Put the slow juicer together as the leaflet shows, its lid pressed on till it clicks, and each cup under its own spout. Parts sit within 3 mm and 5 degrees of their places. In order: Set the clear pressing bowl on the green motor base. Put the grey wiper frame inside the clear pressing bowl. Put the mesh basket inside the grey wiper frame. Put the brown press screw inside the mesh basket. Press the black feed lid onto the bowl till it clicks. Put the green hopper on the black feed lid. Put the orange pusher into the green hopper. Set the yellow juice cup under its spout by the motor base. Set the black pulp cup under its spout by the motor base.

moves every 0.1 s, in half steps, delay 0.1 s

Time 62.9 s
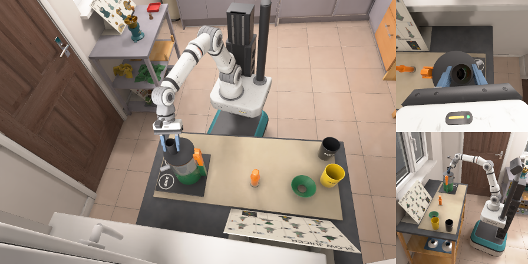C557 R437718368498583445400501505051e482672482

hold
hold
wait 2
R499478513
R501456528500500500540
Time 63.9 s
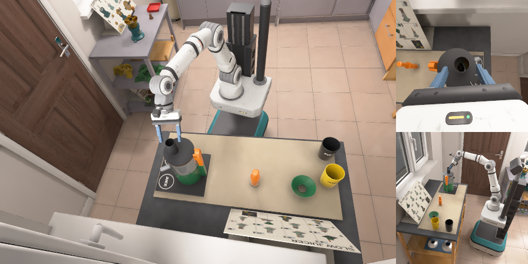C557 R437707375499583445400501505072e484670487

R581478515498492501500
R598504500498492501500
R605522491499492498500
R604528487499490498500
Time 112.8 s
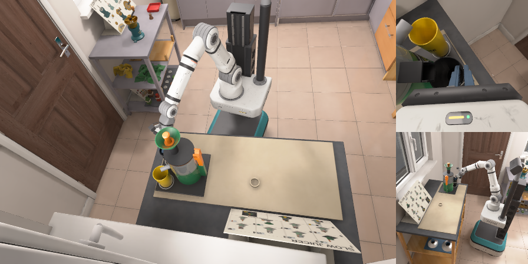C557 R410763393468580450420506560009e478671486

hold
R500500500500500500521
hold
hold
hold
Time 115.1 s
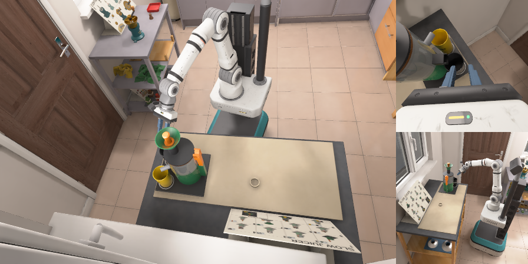C557 R416739403468580449420506560030e490665502

hold
hold
hold
hold
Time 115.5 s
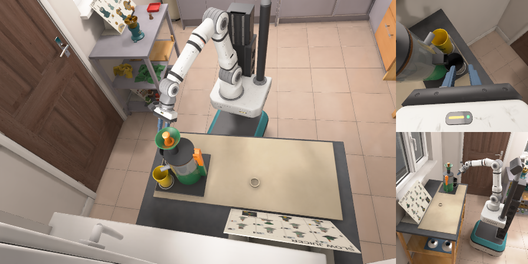C557 R416739403468580449420506560030e490665502

hold
hold
hold
hold
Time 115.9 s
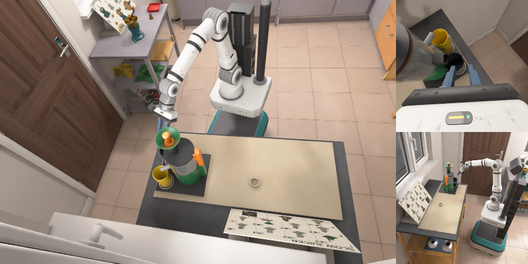C557 R416739403468580449420506560030e490665502

done
